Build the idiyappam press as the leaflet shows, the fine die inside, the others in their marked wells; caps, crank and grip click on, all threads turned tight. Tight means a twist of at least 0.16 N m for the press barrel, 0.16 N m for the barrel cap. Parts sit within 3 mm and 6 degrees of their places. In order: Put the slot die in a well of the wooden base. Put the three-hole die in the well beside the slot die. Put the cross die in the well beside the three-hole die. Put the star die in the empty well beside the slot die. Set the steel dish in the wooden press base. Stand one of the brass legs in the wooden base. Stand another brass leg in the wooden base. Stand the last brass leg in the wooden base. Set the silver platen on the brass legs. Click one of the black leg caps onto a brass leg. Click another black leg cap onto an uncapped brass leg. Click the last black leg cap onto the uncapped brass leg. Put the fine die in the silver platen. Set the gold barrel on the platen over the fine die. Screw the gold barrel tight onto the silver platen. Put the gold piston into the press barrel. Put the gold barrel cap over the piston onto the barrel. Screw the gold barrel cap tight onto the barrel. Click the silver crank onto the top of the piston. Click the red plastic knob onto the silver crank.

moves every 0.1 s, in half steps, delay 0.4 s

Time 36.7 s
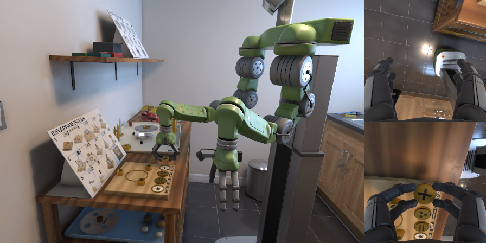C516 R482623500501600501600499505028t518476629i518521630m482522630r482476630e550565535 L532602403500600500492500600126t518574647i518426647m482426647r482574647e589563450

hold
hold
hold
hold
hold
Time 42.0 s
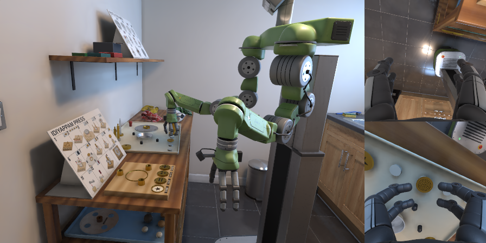C516 R484622600500600500537500407046t518469630i518531630m482530630r482470631e555569569 L532602403500600500492500600126t518574647i518426647m482426647r482574647e588563450

R503500594502534499500
R503500568503524501500
R503502541503516501500
R504500518
hold
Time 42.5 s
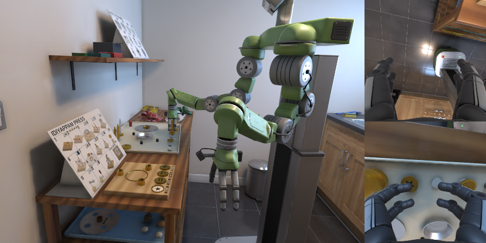C516 R484623626500600499506499400046t518469630i518531630m482530630r482469631e548565583 L532602403500600500492500600126t518574647i518426647m482426647r482574647e588563450

hold
R501498497
hold
hold
hold
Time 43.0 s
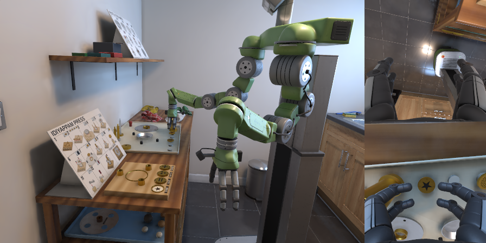C516 R484623637500600500492500400046t518469630i518531630m482530630r482469631e545563589 L532602403500600500492500600126t518574647i518426647m482426647r482574647e589563450

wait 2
R503518497498500501500
R504538494
R504544494
R501536497
R502520499
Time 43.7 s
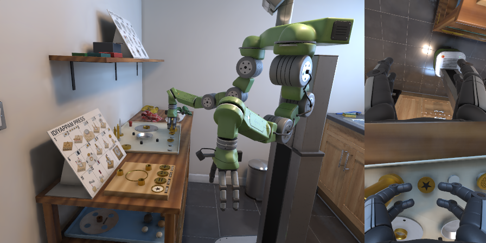C516 R484624637500600501493501400046t518469630i518531630m482530630r482469631e545563589 L532602403500600500492500600126t518574647i518426647m482426647r482574647e589563450

hold
hold
R501496497
hold
hold
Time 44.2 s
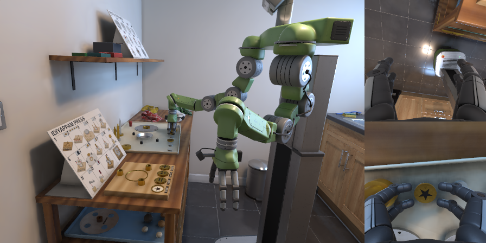C516 R485633636500600500493500400046t518469630i518531630m482530630r482469631e546565589 L532602403500600500492500600126t518574647i518426647m482426647r482574647e588563450

R501498497
R501498496
hold
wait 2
Rt500504500i500495500m500495500r500506500
Rt500510500i500489500m500489500r500511500
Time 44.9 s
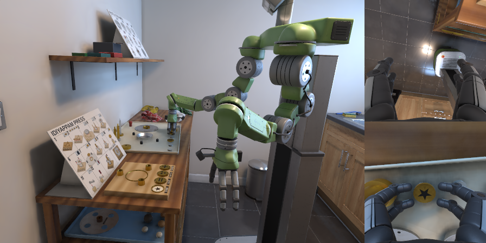C516 R484633635500600500493500400046t518469630i518531630m482530630r482469631e546565589 L532602403500600500492500600126t518574647i518426647m482426647r482574647e589563450

Rt500511500i500488500m500488500r500512500
Rt500511500i500488500m500488500r500512500
Rt500497499i500500499m500499499r500501499
Rt500499498i500495497m500494497r500505497
Rt500502496i500491495m500490494r500509494
R502498499i500492496m500492496
R503488495t500502499i500494497m500495497r500508496
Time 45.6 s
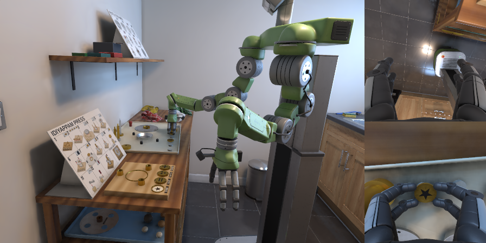C516 R484632635500600500493500400029t518477632i518523631m482523632r482478632e546565589 L532602403500600500492500600126t518574647i518426647m482426647r482574647e589563450

R503472489
R498462469
R495460439
R493464412t500503499i500493497m500494497r500509496
R490468398i500492497m500492497
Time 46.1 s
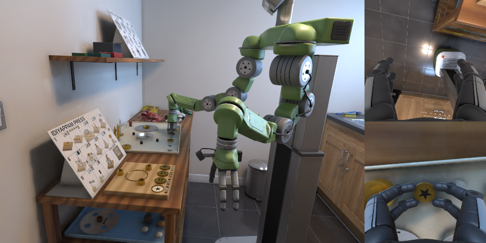C516 R484632635500600500493500400030t518476630i518522630m482521630r482478631e546566588 L532602403500600500492500600126t518574647i518426647m482426647r482574647e588563450

R489472394t500504498i500491496m500491496r500511495
R489474392
R487476393
R487478393e507496458 Le500502500
R489480392
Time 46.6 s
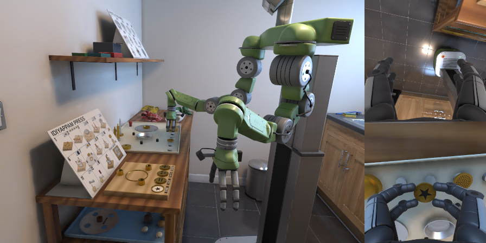C516 R483623619500600500493500400030t518476630i518522630m482521630r482478631e549567579 L532602403500600500492500600126t518574647i518426647m482426647r482574647e589563450

R488480390
R489482392
R487480393
R489484394
R490486398
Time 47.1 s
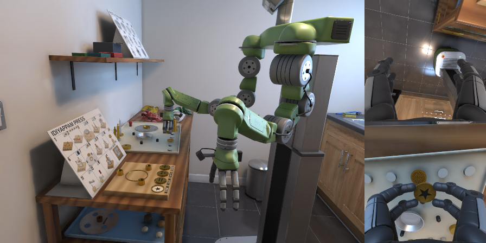C516 R479617591500600500493500400030t518476630i518522630m482521630r482478631e552568567 L532602403500600500492500600126t518574647i518426647m482426647r482574647e588563450

R491490413
R493494433
R496496461
R500498485
R501498497
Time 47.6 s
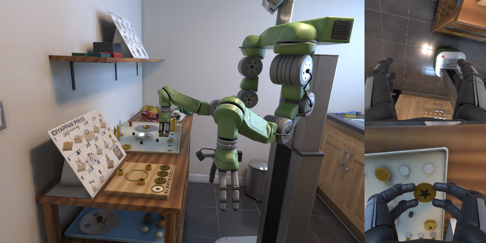C516 R476613563500600501493501400030t518476630i518522630m482521630r482478631e551568558 L532602403500600500492500600126t518574647i518426647m482426647r482574647e588563450

hold
hold
hold
hold
R503500503
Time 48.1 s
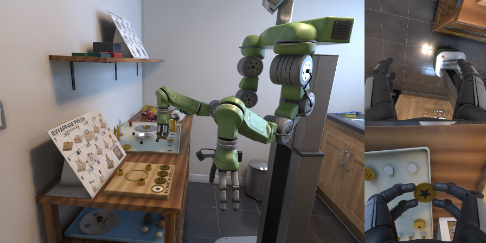C516 R474613553500600500493500400030t518476630i518522630m482521630r482478631e549568555 L532602403500600500492500600126t518574647i518426647m482426647r482574647e588563450

hold
hold
hold
B500498503
B502493513
B505485528
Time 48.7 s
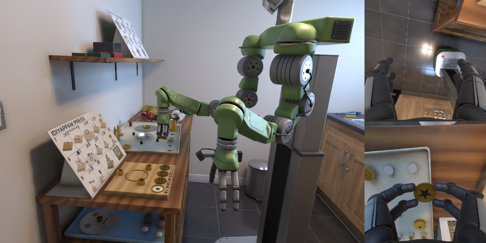C516 R474613553500600500493500400030t518476630i518522630m482521630r482478631e550568555 L532602403500600500492500600126t518574647i518426647m482426647r482574647e588563450

B508477543
R498502507500500500500 B510470556
B512465565
R501500504 B514462572
B515461575
B515461576
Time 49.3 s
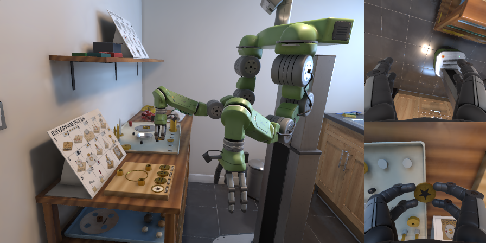C516 R470612548500600500500500400030t518476630i518522630m482521630r482478631e544568555 L538602402500600500485500599126t518574647i518426647m482426647r482574647e590563453

B514462573
B513465567
B511470557
B508476545
B506483532
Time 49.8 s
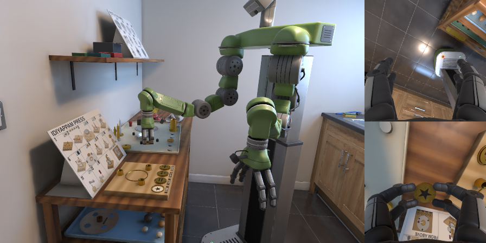C516 R454613529500600500525500403030t518476630i518522630m482521630r482478631e524568554 L557602405500600500460500592126t518574647i518426647m482426647r482574647e595563468

B503491517
hold
hold
Rm500492497r500511494
hold
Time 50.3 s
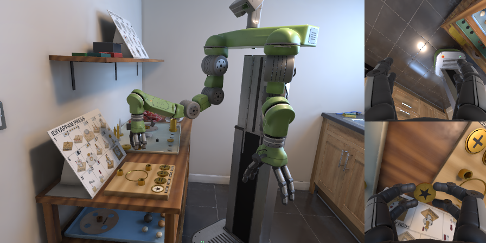C516 R445613512500600500544500410030t518476630i518522630m482521630r482478631e510568550 L570601411500600500443500582126t518574647i518426647m482426647r482574647e596563479

hold
hold
R500504502 L500504502
R502518500e500518500 L502518502e500520500
R504532501e500534500 L504534501e500534500
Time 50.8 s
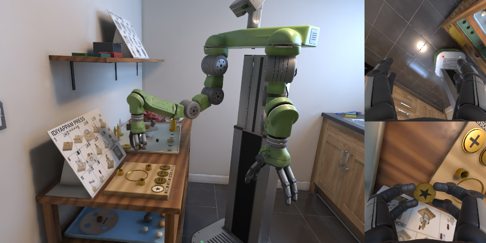C516 R446613510500600500544500410030t518476630i518522630m482521630r482478631e510568550 L572602410500600500442500582126t518574647i518426647m482426647r482574647e596563479

R504540501e500542500 L504540501e500540500
R502530502e498536500 L502532500e498534498
R500516502 L500518502e498522498
hold
L502498502
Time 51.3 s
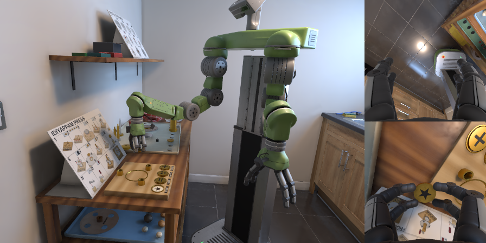C516 R446617511500600500544500410030t518476630i518522630m482521630r482478631e510572550 L572606411500600500442500582126t518574647i518426647m482426647r482574647e596567480

hold
hold
R502500500 E499500
E485502
E460506
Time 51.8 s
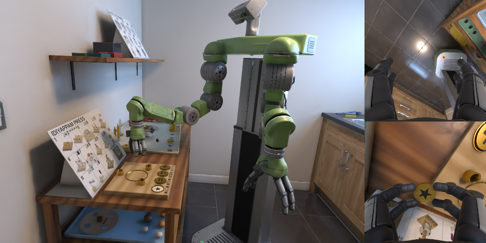C516 R445621511500600500544500410030t518476630i518522630m482521630r482478631e509576550 L571610410500600500442500582126t518574647i518426647m482426647r482574647e596572479

R502498502 E432511
E419513
E429511
hold
hold
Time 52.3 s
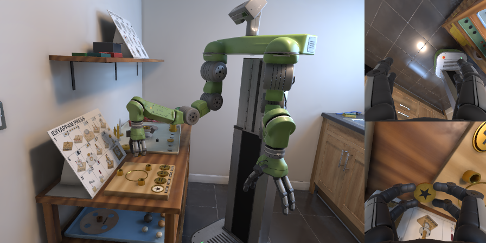C516 R445621511500600500544500410030t518476630i518522630m482521630r482478631e509577550 L572610410500600500442500582126t518574647i518426647m482426647r482574647e596572479

hold
hold
hold
hold
hold
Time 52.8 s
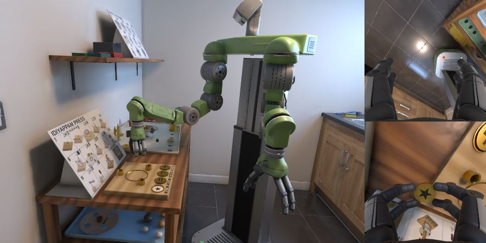C516 R446621511500600500544500410030t518476630i518522630m482521630r482478631e509577550 L572610411500600500442500582126t518574647i518426647m482426647r482574647e596572479

R510494484500494500500
R521492464500488500500
R531490441500482500500
R541492425500478500500
R546492414500474500500
R549492410498472500500
R549490408498472500500
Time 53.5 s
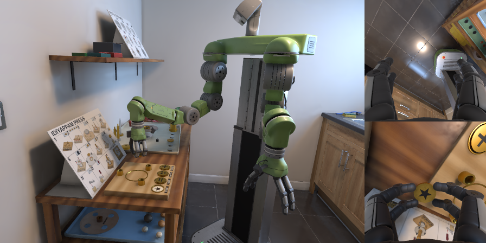C516 R447621508500600500547500412030t518476630i518522630m482521630r482478631e510576549 L572610411500600500442500582126t518574647i518426647m482426647r482574647e596572479

R549492410498472500500
R547498410498472500500
R547504410498472500500
R547508410498472500500
R547510412498472500500
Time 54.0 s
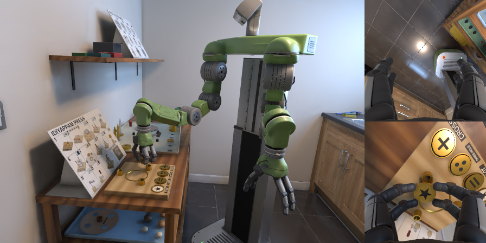C516 R459619485500600501567501425030t518476630i518522630m482521630r482478631e511574538 L572610410500600500442500582126t518574647i518426647m482426647r482574647e596572479

R544512418498474500500
R538510429498478498500
R527508449498484498500
R516506471498490500500
R507502491
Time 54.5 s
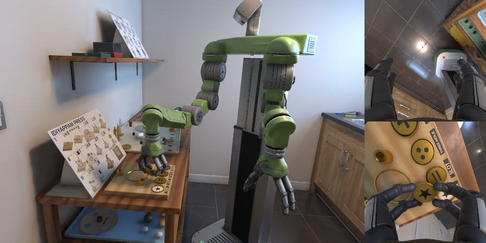C516 R471621461500600501583501445030t518476630i518522630m482521630r482478631e513570524 L572610410500600500442500582126t518574647i518426647m482426647r482574647e596572480

R502498500
R500498502498500500500
hold
hold
hold
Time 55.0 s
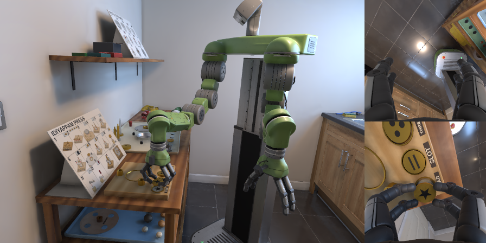C516 R477623448500600500590500456030t518476630i518522630m482521630r482478631e514566516 L572610410500600500442500582126t518574647i518426647m482426647r482574647e596572480

hold
R501498504
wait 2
R500502502500502500500
R500508502500506500500
R500516502
R501520504498504500500
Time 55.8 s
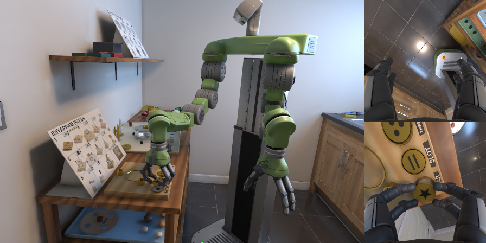C516 R477623448500600500590500456030t518476630i518522630m482521630r482478631e514567516 L572610410500600500442500582126t518574647i518426647m482426647r482574647e596572480

R501522504
R503522504
R500512502
R501504504
hold
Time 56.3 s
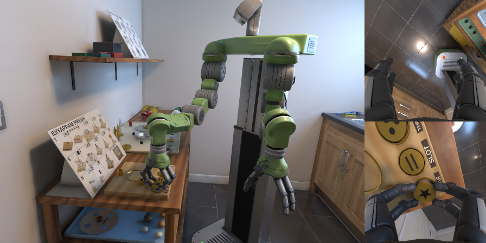C516 R477626448500600500588500453030t518476630i518522630m482521630r482478631e514568516 L572610410500600500442500582126t518574647i518426647m482426647r482574647e596572480

hold
Rt500502499i500494497m500495498r500506497
R500498502t500501500i500499500m500499500r500501500
R500496502t500499500i500501500m500501500r500499500
R501492504t500498500i500502500m500502500r500498500
R498476512t500497500i500503500m500503500r500497500
R492462528500504500500t500494500i500507500m500508500r500493500
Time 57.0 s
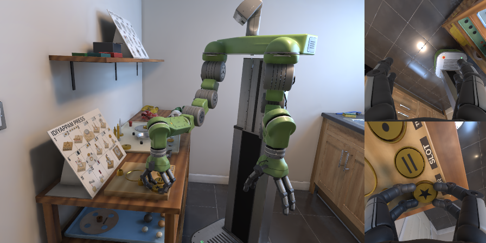C516 R477629448500600499588500453030t518476630i518522630m482521630r482478630e514569517 L572610410500600500442500582126t518574647i518426647m482426647r482574647e596572480

R478458554500508500500t500495501i500507500m500508500r500493500
R463462578502510500500
R454474596502512498500
R451484603500512498500
R451494605502512500500
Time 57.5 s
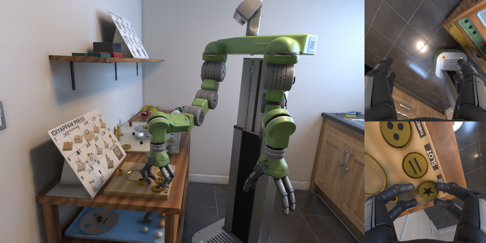C516 R476624451500600499587500452039t518472630i518527630m482526630r482473631e514569518 L572610410500600500442500582126t518574647i518426647m482426647r482574647e596572480

R453496604502512500500
R455500606502512500500
R458502610502512500500
R460502609502512500500
R464504611502512500500
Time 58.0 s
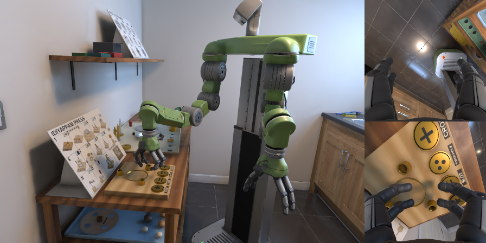C516 R465619473500600499583499444045t518469631i518531630m482531630r482469631e513573533 L572610410500600500442500582126t518574647i518426647m482426647r482574647e596572479

R466506610502512500500
R468504610502512500500
R470502610502512502500
R472504611502512502500
R474504611502512500500
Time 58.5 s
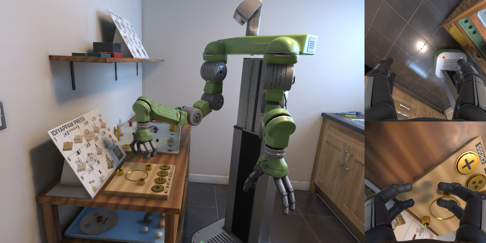C516 R454620504500600499575499434045t518469631i518531630m482531630r482469631e513577548 L572610410500600500442500582126t518574647i518426647m482426647r482574647e596572479

R477504613502512500500
R479502612502510500500
R483502612502510500500
R483500612502512500500
R485502612502512500500
